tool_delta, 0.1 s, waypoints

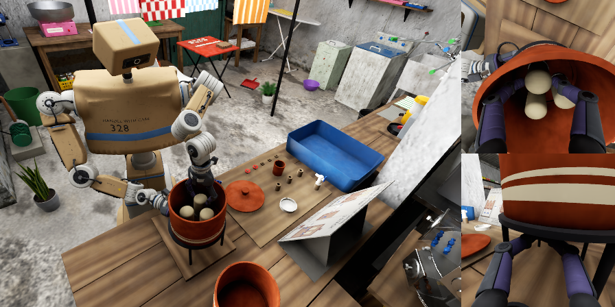R -67 801 554, 89 -12 -43, -43 -1 -90, 0, tips 0 -7 146, 0 6 145. L -46 683 547, 0 100 0, 87 0 -50, 43, tips 0 30 146, 0 -29 146. Base. Camera 907, 6 65 76, 100 -9 0

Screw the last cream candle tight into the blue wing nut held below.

R499501500500499501500t500525485i500463473 L500500501500500496486t500499500i500501500 B500500500
